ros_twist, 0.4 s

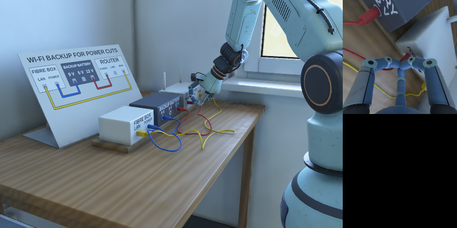R 432 -417 825, 59 -5 -81, 33 -90 30, 0, tips 0 -7 133, 6 4 130, -6 8 134. Base. Camera 3 685 1144, 41 -86 -29, -90 -43 0

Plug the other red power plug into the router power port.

twist: {linear: {x: -0.004, y: 0.000, z: 0.000}, angular: {x: 0.00, y: 0.00, z: 0.00}}
gripper: {position: 0.000}
thumb: {thumb_x: 0.000, thumb_y: -0.025, thumb_z: 0.022}
index: {index_x: 0.023, index_y: 0.013, index_z: 0.027}
middle: {middle_x: -0.028, middle_y: 0.018, middle_z: 0.033}
cmd_vel: {linear: {x: 0.000, y: 0.000}, angular: {z: 0.000}}
